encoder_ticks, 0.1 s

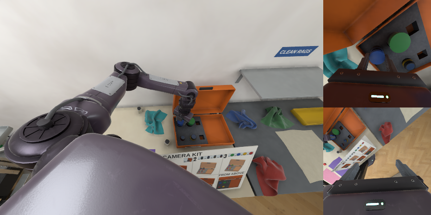R joints 3 146 16 107 -84 58 118, 379 -344 537, 0 0 -100, 0 -100 0, 110. L joints 75 26 -101 82 -71 -11 140, 485 111 77, 0 0 -100, -9 -100 0, 44. Torso joints 833. Base. Head 32 54. Camera 117 37 733, 49 30 -81, 52 -85 0
2078,3709,2231,3269,1095,2710,3392,110,2902,2344,899,2980,1245,1920,3642,44,833,0,0,2048,2407,2667

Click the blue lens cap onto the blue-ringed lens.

2078,3709,2231,3269,1095,2711,3391,110,2897,2345,898,2980,1251,1922,3639,32,832,0,0,2048,2405,2666
